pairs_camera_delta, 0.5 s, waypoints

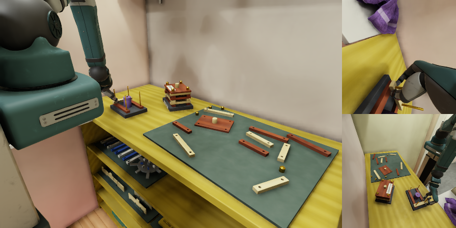R -290 -73 1049, 43 60 67, -64 -32 70, 7, tips 15 31 124, 15 61 126, 7 45 62. Base. Camera 424, -1 -91 -42

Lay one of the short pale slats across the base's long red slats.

position x=+0 y=+1 z=+1 grip=+2 thumb thumb_x=+0 thumb_y=-2 thumb_z=+0 index index_x=+0 index_y=+2 index_z=+0 middle middle_x=+0 middle_y=+0 middle_z=+0 | base forward=+0 left=+0 turn_left=+0.0
